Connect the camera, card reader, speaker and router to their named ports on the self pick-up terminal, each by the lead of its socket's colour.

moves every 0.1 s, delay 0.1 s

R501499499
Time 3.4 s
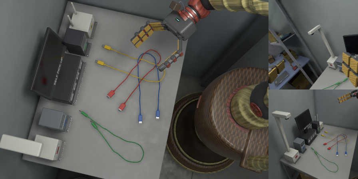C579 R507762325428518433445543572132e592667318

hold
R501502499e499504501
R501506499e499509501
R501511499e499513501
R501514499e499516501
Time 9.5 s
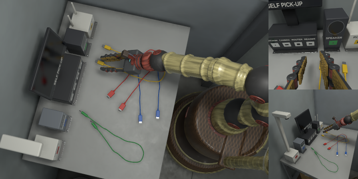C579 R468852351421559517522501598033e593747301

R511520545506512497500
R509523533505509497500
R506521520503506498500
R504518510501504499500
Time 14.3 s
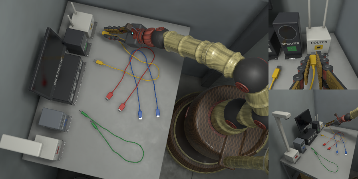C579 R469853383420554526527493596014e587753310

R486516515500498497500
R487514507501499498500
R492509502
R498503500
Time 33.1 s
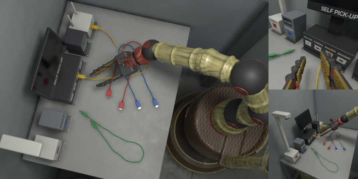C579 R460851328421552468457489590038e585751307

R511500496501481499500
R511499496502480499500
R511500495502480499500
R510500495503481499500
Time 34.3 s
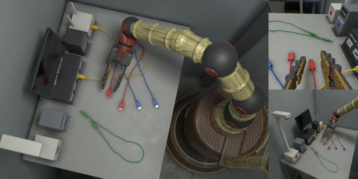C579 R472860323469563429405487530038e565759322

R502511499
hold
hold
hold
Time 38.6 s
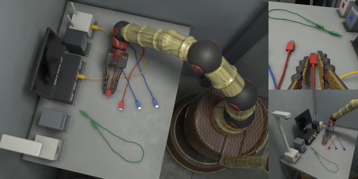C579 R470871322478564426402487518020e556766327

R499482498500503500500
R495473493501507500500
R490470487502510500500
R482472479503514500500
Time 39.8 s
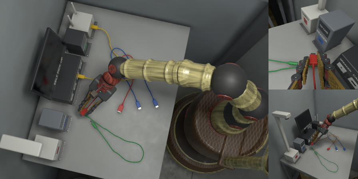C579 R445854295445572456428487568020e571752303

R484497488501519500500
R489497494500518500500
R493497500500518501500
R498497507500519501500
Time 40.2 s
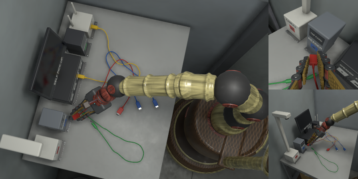C579 R439853290436572473449487585020e572750297

R503497513499519502500
R509497519499518503500
R513498525499518504500
R516498530499519504500
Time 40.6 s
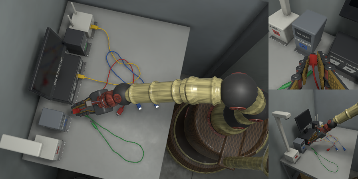C579 R440853296429570491475487596020e576748295

R517500533500519504500
R515503533501518504500
R513507533501518504500
R508511530500516503500
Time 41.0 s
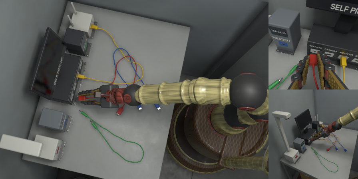C579 R446853309424565510502487599020e583748294

R503514525500514502500e485506501
R497515517501510502500e479506501
R494513509501506501500e480507501
R496508504e486505501
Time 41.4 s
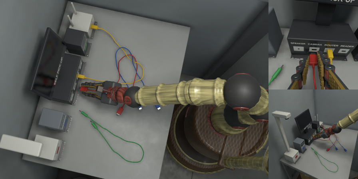C579 R446860318425562524520487597020e579750295

hold
hold
hold
hold
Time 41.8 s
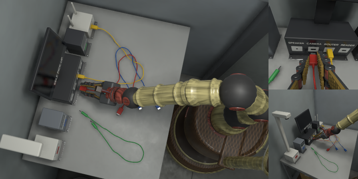C579 R445861319426562524521487597020e577751295

hold
hold
R501499501
hold
hold
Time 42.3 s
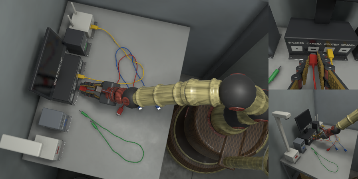C579 R445861319426562524521487597020e576751295

R502498501
hold
R501498501
R499499502
R497499503
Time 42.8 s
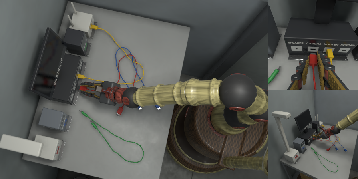C579 R445861319426562524521487597020e576751295

R497499502
R498498502
R498498502499500501500
R497498502
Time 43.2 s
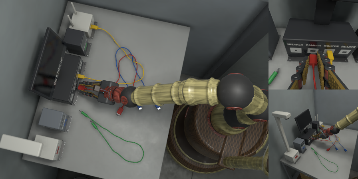C579 R443861320426562524521487597020e575752295

R496498501
R496498501
R496498502
R495497502
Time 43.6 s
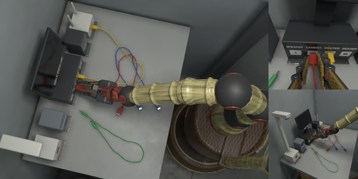C579 R441861320425562524521488597020e574752295

R494497502
R493497502
R491497503
R489497503
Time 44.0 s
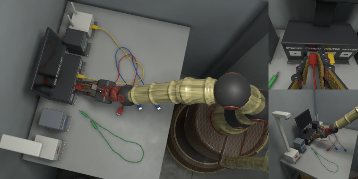C579 R440861320426563524521488597020e572752296

R488497504
R486497504
R485496504
R484496504
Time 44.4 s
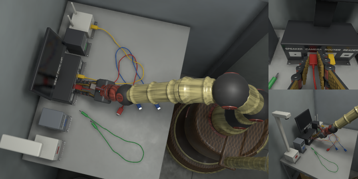C579 R439862321427564523521489597020e570752296

R483495505
R499500501500500500500
hold
hold
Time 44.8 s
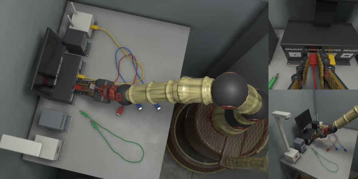C579 R439862321427564523521489597020e570752296

hold
hold
hold
R501499501
R503499500
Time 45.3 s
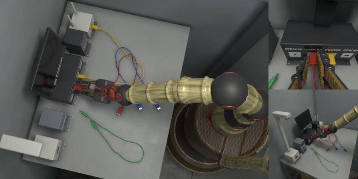C579 R439862321427564523521489597020e570752296

hold
hold
R503499500500500500510
R503499500500500500509
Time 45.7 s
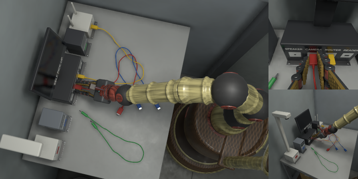C579 R439862321427564524521489597020e571752296

hold
hold
hold
hold
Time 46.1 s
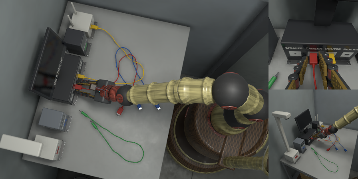C579 R440862320427564524521489597029e571752296

R502497501
R506489499
R510480496501501500500
R513473488504504502500
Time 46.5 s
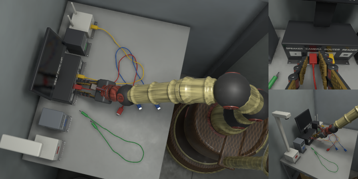C579 R441860320427564524521489597029e572751296

R515473480507506503500
R511482470510508505500
R505493464512510505500
R499502459513512502500
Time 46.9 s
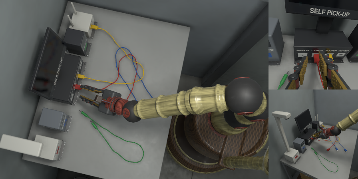C579 R446851310426556538532480593029e579746291

R497504458512514498500
R497507460510514494500
R498511464507514492500
R499519473504511492500
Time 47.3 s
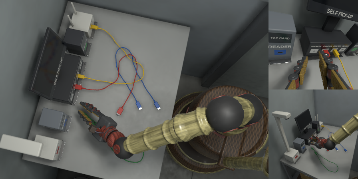C579 R444854293438551560548464580029e566751279

R499527482503507494500
R500525492501504498500
R501519497500502500500
R501509499500500500500
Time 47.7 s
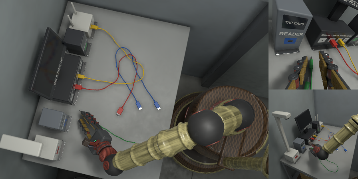C579 R444864286449553568553458573029e554759269

hold
hold
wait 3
R502498501
hold
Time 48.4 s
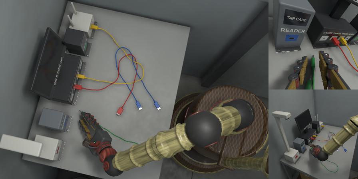C579 R444866285449553567552457574029e552760269

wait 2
R501499501500500500493
R501500503
R500502504
R500502505
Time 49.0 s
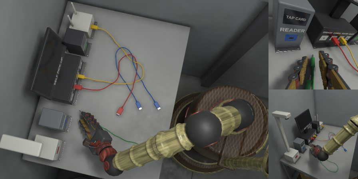C579 R444866286449553567552457574029e552760269

R501502504
R501502504
R501503504
R501503504
